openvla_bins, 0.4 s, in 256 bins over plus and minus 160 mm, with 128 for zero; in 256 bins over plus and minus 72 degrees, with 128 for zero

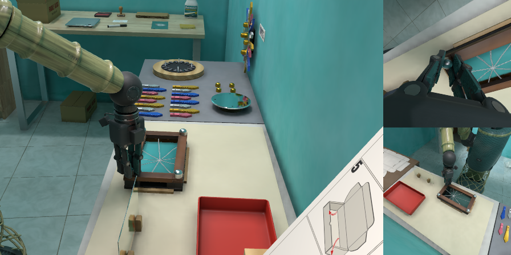R -172 109 1136, -3 90 44, 68 -31 66, 20. Base. Camera 694, 3 -89 -45

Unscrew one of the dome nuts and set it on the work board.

128 128 127 130 52 89 19 128 128 128
